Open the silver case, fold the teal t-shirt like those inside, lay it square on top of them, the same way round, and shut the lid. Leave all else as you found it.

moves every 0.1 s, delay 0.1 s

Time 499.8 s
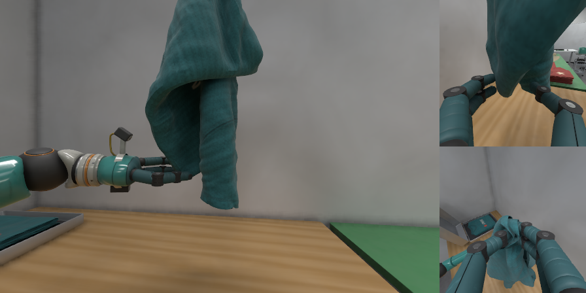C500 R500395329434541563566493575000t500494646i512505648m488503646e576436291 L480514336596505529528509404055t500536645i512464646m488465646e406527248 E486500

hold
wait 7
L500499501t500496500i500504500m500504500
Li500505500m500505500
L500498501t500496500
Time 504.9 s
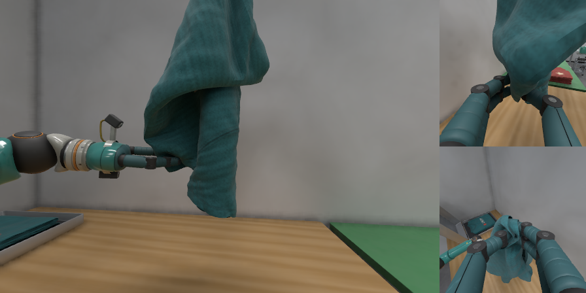C500 R511401328432539562566494575000t500494646i512505648m488503646e586443292 L472507337595508529529508405000t500512646i512495648m488494648e402521249 E486500

R526516497 L482483502
R527517497499499501500 L482482501498500502500
R526518498499498501500 L482482500498500502500
R525520498500498502500 L482480501498499503500
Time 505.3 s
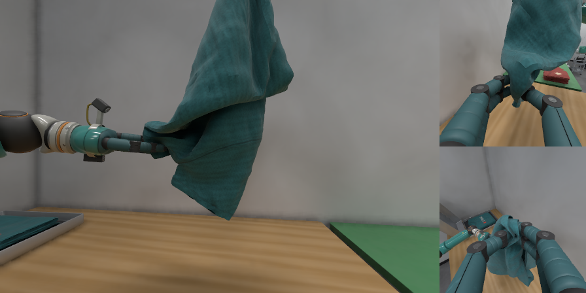C500 R523409327430538560564496577000t500494646i512505648m488503646e599451291 L464499338595513529529506404000t500512646i512495648m488494648e398514250 E486500

R524522498 L483479501498499503500
R523523498500499501500 L484478500498500502500
R520524498500499502500 L485477500498500502500
R516526499499498502500 L486476500497499503500
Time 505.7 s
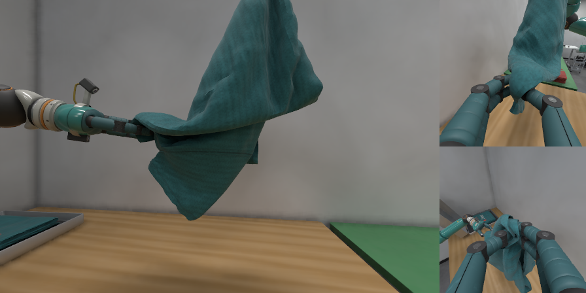C500 R531418326429536560563497577000t500494646i512505648m488503646e610462287 L458490338594517529529504404000t500512646i512495648m488494648e395506251 E486500

R512527500499498502500 L488475500497499503500
R509528500500499502500 L489475500498499503500
R506531500501499502500 L492475500498500503500
R504533501501498501500 L495473500497500503500
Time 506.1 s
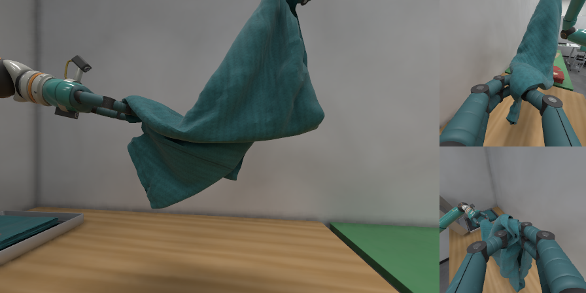C500 R535432326426534558562499579000t500494646i512505648m488503646e619473283 L453478338593523529530502405000t500512646i512496648m488494648e393497252 E486500

R504536501501498501500 L498472500497499503500
R504538501501498502500 L499471500498499504500
R503539501501498502500 L501470499499499504500
R502540501501498502500 L503467498499499504500
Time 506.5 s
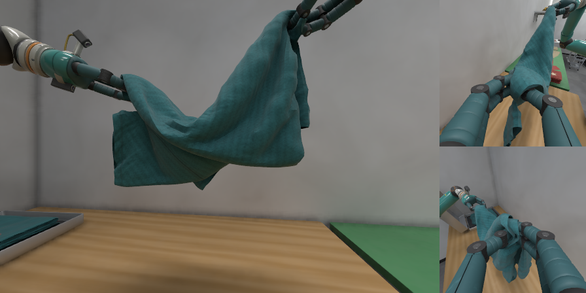C500 R537446327424531557559499580000t500494646i512505648m488503646e624488278 L452468338591528530531501405000t500512646i512496648m488494648e394487255 E486500

R502541501501498502500 L504466497499499505500
R502542501501498502500 L505465496499500505500
R502541501501499502500 L506466495499500505500
R501541501501499502500 L506467495499499505500
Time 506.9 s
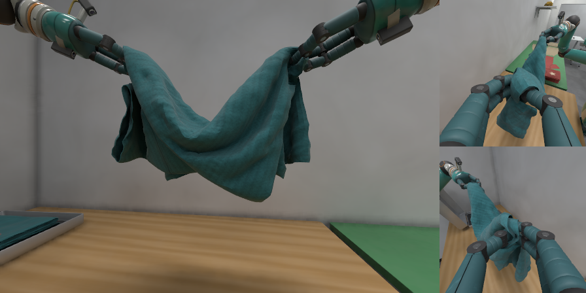C500 R537464327421528555557500582000t500494646i512505648m488503646e626505272 L455453336589536530531502405000t500512646i512496648m488494648e397474257 E486500

R501539501501498501500e496539485 L507468495499499504500
R500538502501498501500 L508470495499499504500
R498536502501498502500 L508473496499499505500
R496535501 L509475495499500505500
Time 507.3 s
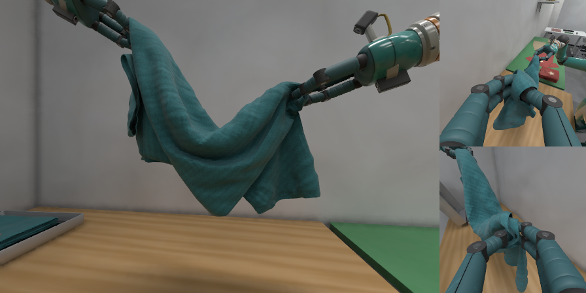C500 R537480328419524553555500583000t500494646i512505648m488503646e624521265 L458440334585542531533502406000t500512646i512496648m488494648e401463258 E486500

R493534501501499501500 L510479495499500504500
R490533502501498501500 L511481496499499504500
R488532503501498502500 L513482496499499504500
R487530503 L517483496499499504500
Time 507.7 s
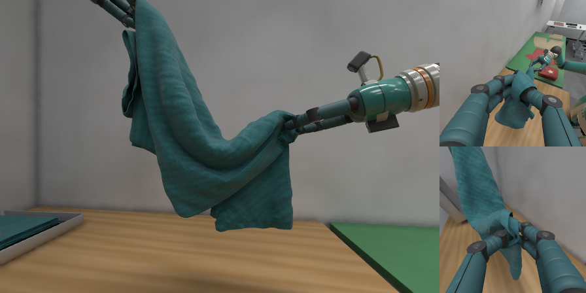C500 R533494329417522552553500585000t500494646i512505648m488503646e621532259 L462432332582548531533503406000t500512646i512496648m488494648e407454259 E486500

R486529502501499501500 L519485496499499504500
R485528502501499501500 L520486495499499503500
R484527502501499501500 L521488495499500503500
R484526502501499501500 L522489496500500503500
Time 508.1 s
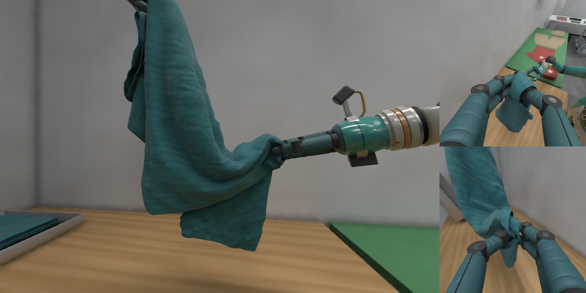C500 R526507330416519551552500586000t500494646i512505648m488503646e616540255 L472426330579553530534504406000t500512646i512496648m488494648e413447260 E486500

R484524502501499501500 L522490496500499503500
R484522502500499501500 L522491496499499503500
R484520502500499501500 L520492496499500503500
R486519503501499501500 L520493497500500503500
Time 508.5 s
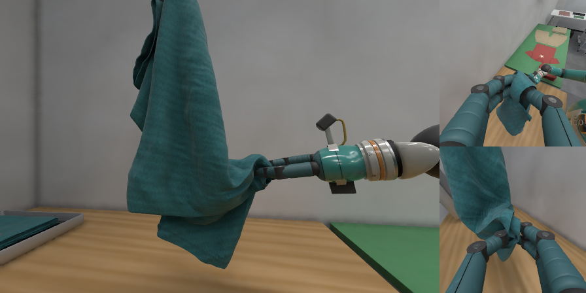C500 R520515331415517550551500586000t500494646i512505648m488503646e611545253 L480423329576557530534504406000t500512646i512496648m488494648e420442260 E486500

R487517502501499501500 L518495498500499502500
R488515501501499501500 L516495497
R493509501 L509497498500500501500
hold
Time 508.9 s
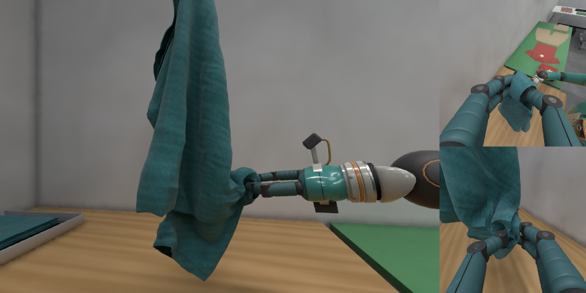C500 R515521331414515549550500587000t500494646i512505648m488503646e607548252 L487421328574559531535505406000t500512646i512496648m488494648e424440260 E486500

L500500500
hold
hold
hold
